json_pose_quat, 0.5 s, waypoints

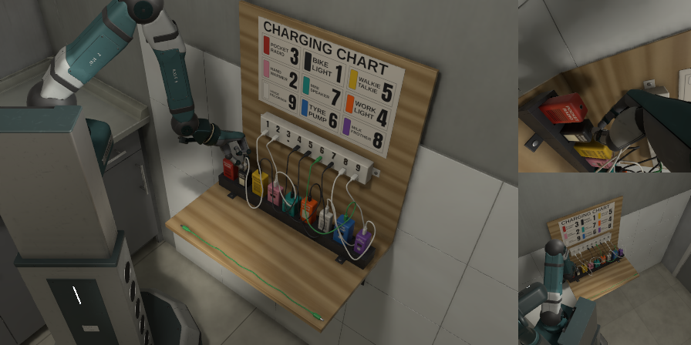R 173 -459 970, -29 -42 -86, 72 -69 9, 0, tips 14 36 124, 16 57 125, 7 44 63. Base. Camera -988 -513 1989, 74 0 -67, 0 -100 0
{"arm": {"position": [0.173, -0.459, 0.970], "rotation": [0.143, 0.893, 0.365, -0.219], "gripper": 0.000, "thumb": [0.014, 0.036, 0.124], "index": [0.016, 0.057, 0.125], "middle": [0.007, 0.044, 0.063]}, "base": [0.000, 0.000, 0.000]}

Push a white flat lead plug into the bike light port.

{"arm": {"position": [0.173, -0.459, 0.963], "rotation": [0.140, 0.894, 0.366, -0.219], "thumb": [0.021, 0.069, 0.107], "index": [0.024, 0.021, 0.105], "middle": [0.007, 0.045, 0.063]}}
